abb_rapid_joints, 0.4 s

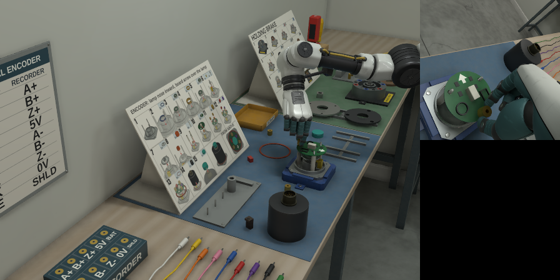R joints 43 29 57 58 -100 -81, 530 -382 111, 0 0 -100, 28 96 0, 6, tips 15 32 124, 15 62 126, 7 43 74, -10 40 66, -21 39 60. Torso joints 453. Base. Camera 1256 756 797, -33 -82 -46, -93 37 0
MoveAbsJ [43.3,28.9,57.2,58.5,-100.1,-81.3], vmax, fine, tool0;
g_MoveTo 5.9;
Set_thumb [14.8,31.5,124.5];
Set_index [15.4,61.7,126.4];
Set_middle [6.6,43.2,73.8];
Set_ring [-9.7,40.4,65.8];
Set_little [-21.5,39.0,59.6];
Set_torso [452.7];
Set_base [0.0,0.0,0.0];

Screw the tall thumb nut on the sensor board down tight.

MoveAbsJ [24.9,32.7,83.7,53.8,-80.0,-37.5], vmax, fine, tool0;
g_MoveTo 0.0;
Set_thumb [16.9,50.9,118.5];
Set_index [18.6,44.6,119.7];
Set_middle [6.6,43.2,70.8];
Set_ring [-9.7,40.4,62.7];
Set_little [-20.5,39.0,56.6];
Set_base [0.1,0.0,0.0];
